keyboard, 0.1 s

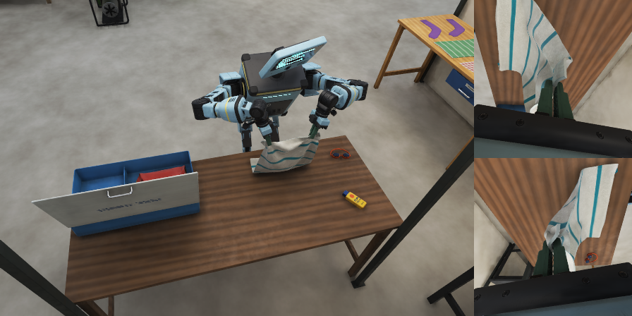R 189 1132 1097, 32 94 -11, -21 19 96, 4. L 412 1132 1152, -23 94 -24, 27 -18 -95, 5. Base. Camera 1488, 2 75 66, 100 -3 0

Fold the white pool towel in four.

R> d1 f5 s7 x4 L> d2 f5 s7 x2
